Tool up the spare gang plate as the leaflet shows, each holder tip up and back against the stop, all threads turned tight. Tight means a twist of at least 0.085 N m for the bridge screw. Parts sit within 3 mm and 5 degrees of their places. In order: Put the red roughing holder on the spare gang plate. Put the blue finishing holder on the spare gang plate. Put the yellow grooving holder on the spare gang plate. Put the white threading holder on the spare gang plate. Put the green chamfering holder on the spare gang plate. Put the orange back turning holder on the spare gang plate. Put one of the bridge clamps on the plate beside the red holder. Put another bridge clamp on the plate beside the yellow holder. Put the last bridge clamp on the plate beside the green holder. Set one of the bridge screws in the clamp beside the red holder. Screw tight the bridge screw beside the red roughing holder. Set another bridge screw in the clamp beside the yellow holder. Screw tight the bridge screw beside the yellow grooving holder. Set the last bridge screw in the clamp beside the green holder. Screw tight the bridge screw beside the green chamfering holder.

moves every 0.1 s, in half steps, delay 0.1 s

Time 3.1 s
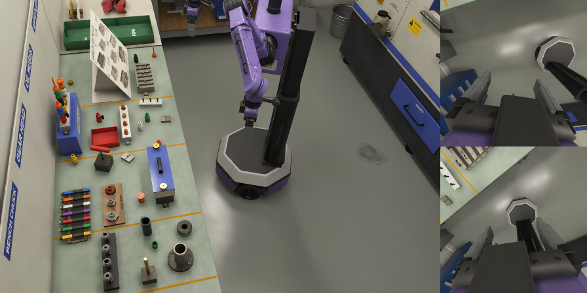C550 R488769657500600500517500599094e519735731 L548781508500600500517500599094e531696584

hold
Le513492499
Le535482500
Le557474499
Le568470497
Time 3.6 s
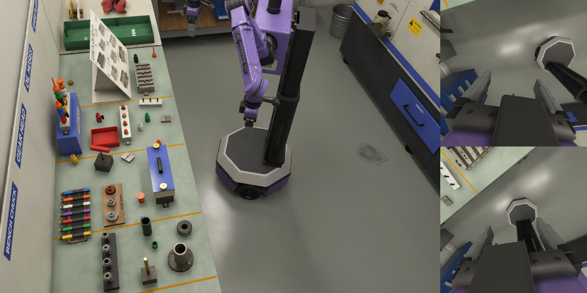C550 R488769656500600500517500599094e519735731 L548781508500600500517500599094e533695584

L488498512e565472508
L462498534e539480531
L434500557
L409498579
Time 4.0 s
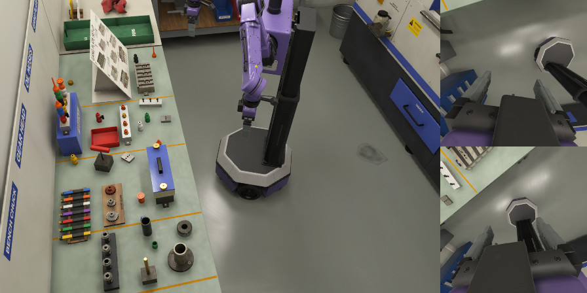C550 R488769656500600500517500599094e519735731 L545781510500600500517500599094e542690585

L396498591
L392500596
L391500599e475512589
L391500599e476516586
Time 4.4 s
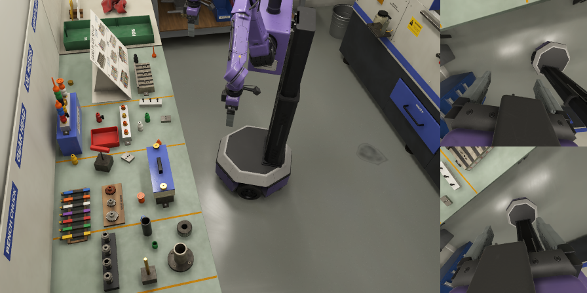C550 R488769657500600500517500599094e519735731 L529781524500600499517501599094e540690598

L389500600e481518583
L387502601e486520575
L388502598e489520569
L388500598e491522563
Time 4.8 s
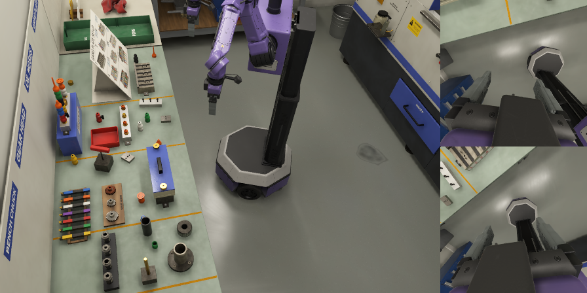C550 R488769656500600500517500599094e519735731 L511781540501600499517501599094e537693612

L388500598e499514547
L389500600e512502525
L392500596e515496510
L401500588e509498504
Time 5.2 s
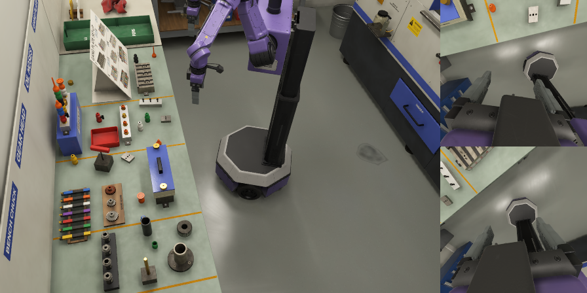C550 R488769657500600500517500599094e519735731 L494781555501600499517501599094e536695620

L420498570e503498498
L449498544
hold
hold
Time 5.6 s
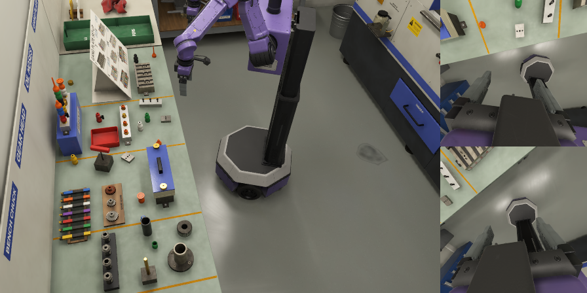C550 R488769657500600500517500599094e519735731 L482781566501600499517500599094e537695621

hold
L500500500
hold
R497500502501500502500
R491500501500502507500
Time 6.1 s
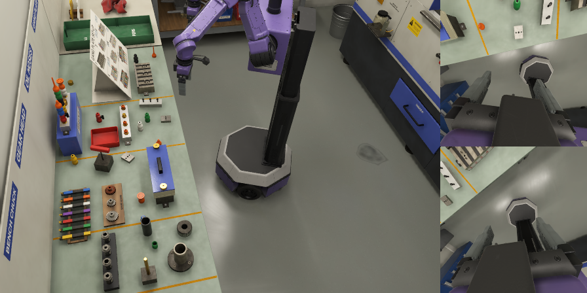C550 R488769656500600500517500599094e519735731 L482781566500600500517500599094e537695621

R479500500501506513500
R466500501499510522500
R450498501499514531500e506488506
R437494502497516539500e507484508
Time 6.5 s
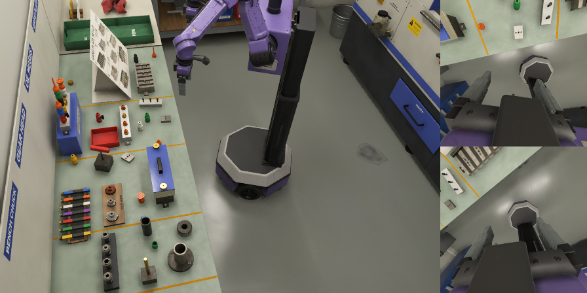C550 R485769657494600500519501598094e519735732 L482781566500600500517500599094e537695621

R424488501498518548500e510480508
R414478499493520555500e509482511
R405468495491520563500e511478510
R400452491486518571500e513476514
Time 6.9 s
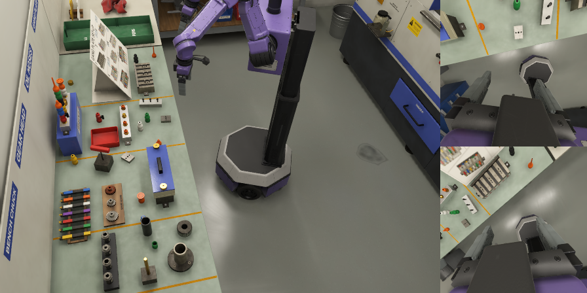C550 R474767657471596501528508596094e520733733 L482781566500600500517500599094e537695621

R400438487480514577500e514472513
R402422479475508580500e517472518
R410408469469502581500e518470519
R426396457463492580500e520470518
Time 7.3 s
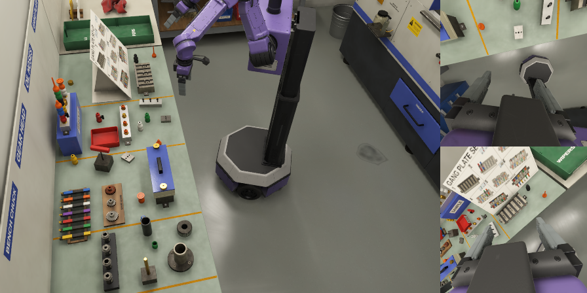C550 R458759655436577497529528591094e522729735 L482781566500600500517500599094e537695621

R445388446458482578500e522468522
R465388437455472573500e525468523
R485398435453464562500e528466523
R500414437451460547500e528466523
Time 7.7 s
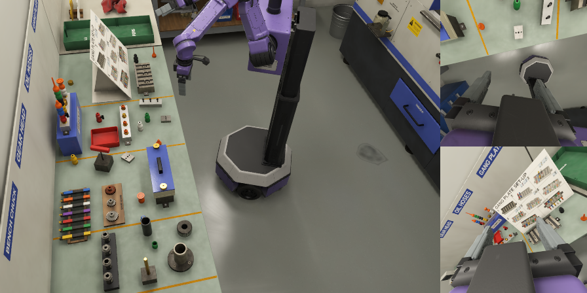C550 R447742648411541480506555584094e525724737 L482781566500600500517500599094e537695621

R511436447451456531500e529468525
R518458459454454516500e530470527
R522482471458454499500e531472528
R527502482464452486500e532474527
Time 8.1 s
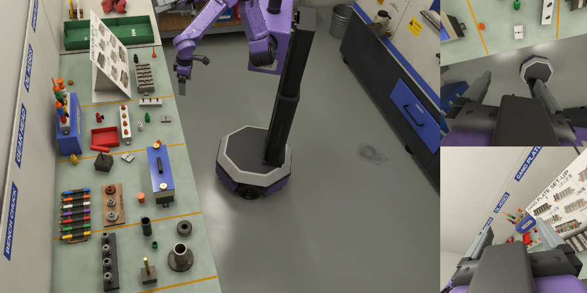C550 R447730639413512453476573564094e530718741 L482781566500600500517500599094e537695621

R533522492470454473500e534474526
R539542503481456463500e534474526
R542560517488460451500e536474525
R544576532496466442500
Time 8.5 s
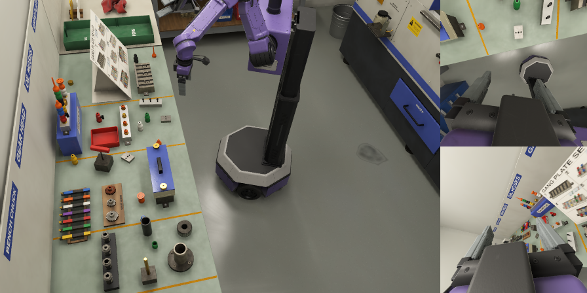C550 R452732637428510431470585543094e535714745 L482781566500600500517500599094e537695621

R545590550505474432500e537476524
R547598568513482427500e537478524
R548606586520492423500e539478523
R546610603526502422500e538480522
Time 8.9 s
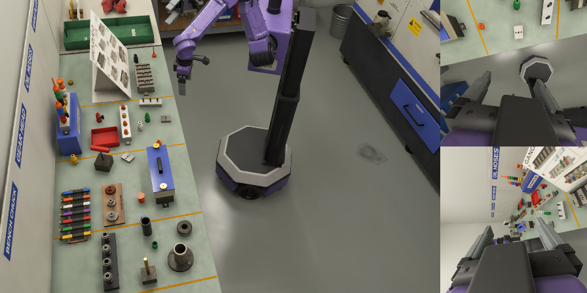C550 R459745643448530420493592539094e541711749 L482781566500600500517500599094e537695621

R546608619531512422500e537480520
R546604631535522422500e537482520
R546598642538530427500e536484518
R546588649541536432500e535486517
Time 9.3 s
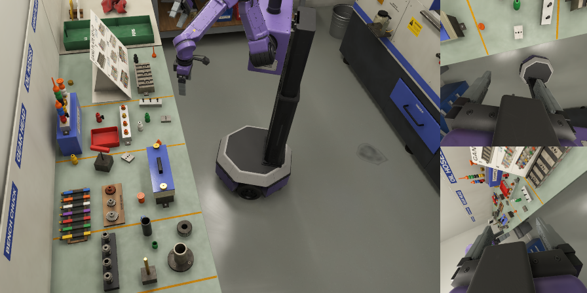C550 R467762660465560428532580551094e547708753 L482781566500600500517500599094e537695621

R544578655543542435500e532488516
R544568655545544442500e530490515
R544556650544548449500e529490513
R544546646544548456500e528492512
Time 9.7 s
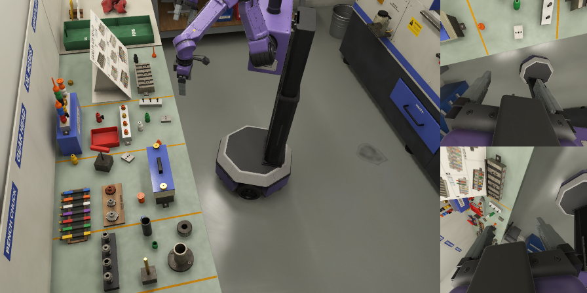C550 R474775684478584451567550555094e552706757 L482781566500600500517500599094e537695621

R541536638542546461500e525492511
R538528628539544468500e521494508
R535520616538542473500e518494508
R532514602534538478500e517496506
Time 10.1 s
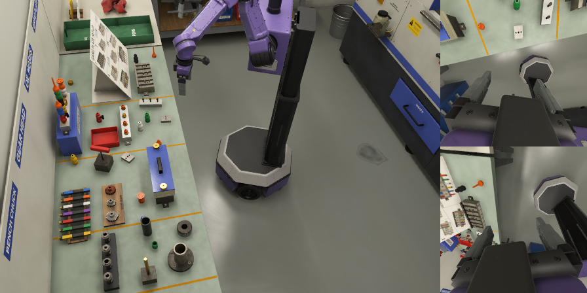C550 R481782707490596475588520543094e557705759 L482781566500600500517500599094e537695621

R528508588529532483500e515496505
R523506575525528488500e512498505
R518502559520522491500e509498504
R514502543515516494500e505498501
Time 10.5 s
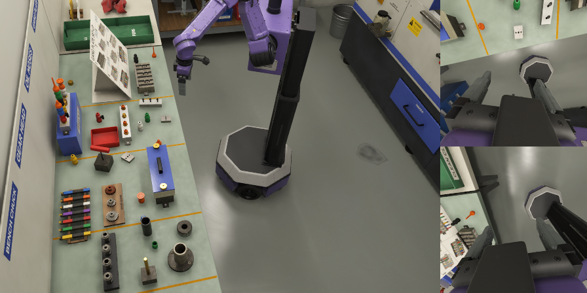C550 R485784722497600493596505527094e559705760 L482781566500600500517500599094e537695621

R510500524509510495500
hold
R502500503
hold
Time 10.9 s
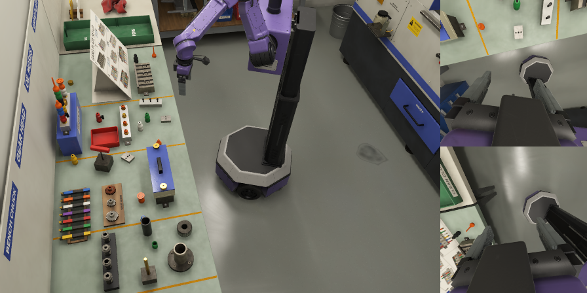C550 R487784728500600500598500520094e560704761 L482781566500600500517500599094e537695621

hold
hold
Le510492485
Le520482470
Le521480465
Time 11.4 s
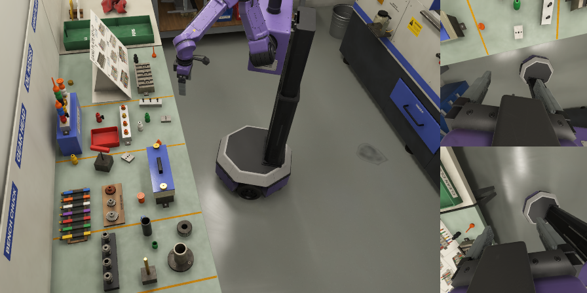C550 R487784728500600500598500520094e560704761 L482781566500600500517500599094e537695620

hold
hold
hold
hold
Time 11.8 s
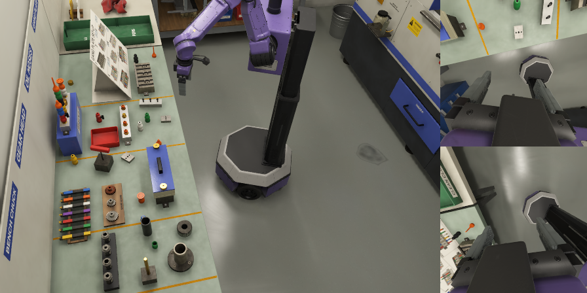C550 R487784727500600500598500520094e560704761 L482781566500600500517500599094e540692616

hold
hold
hold
B500500503
B500500510
